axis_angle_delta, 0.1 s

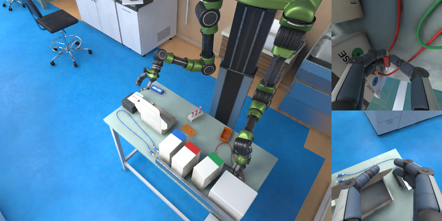R 424 -480 1175, 58 -48 -66, -56 -82 11, 30, tips 0 -24 145, 12 23 146, -12 23 146. L 526 274 904, 46 4 -89, -79 48 -38, 7, tips 0 14 144, 12 -9 146, -12 -11 147. Base. Camera 1249 206 2206, -55 -33 -77, -51 86 0

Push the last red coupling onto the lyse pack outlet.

right position: 3.0 5.1 1.4; rotation: 0.87 -0.31 0.38 6.5; gripper: 3.0; thumb: 0.0 0.0 0.0; index: 0.0 0.0 0.0; middle: 0.0 0.0 0.0
left position: -0.6 -0.2 -0.1; rotation: 0.27 -0.81 -0.52 12.6; gripper: 0.0; thumb: 0.0 -2.4 -1.2; index: 0.0 1.9 -1.0; middle: 0.0 2.1 -1.0
base: 0.0 0.0 0.0
